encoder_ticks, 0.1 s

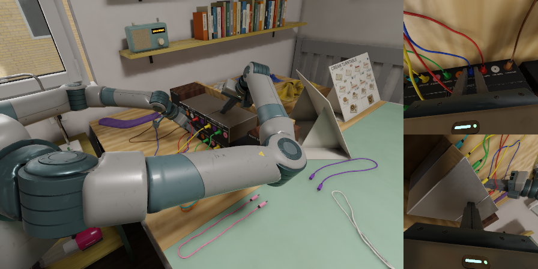R joints 69 47 -50 81 93 -75 16, 759 -279 178, 35 57 -75, -29 82 49, 0. L joints 82 7 -94 81 56 -59 51, 746 -132 45, 49 -31 -81, 53 85 0, 20. Torso joints 670. Base. Camera -64 -543 595, 77 35 -53, 38 -92 -7
2831,2582,1478,2974,3102,1196,2231,0,2986,2129,977,2965,2688,1377,2629,20,670,0,0,2048

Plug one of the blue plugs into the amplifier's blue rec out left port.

2824,2573,1467,2962,3095,1193,2227,7,2986,2127,978,2962,2691,1377,2626,25,669,0,0,2048
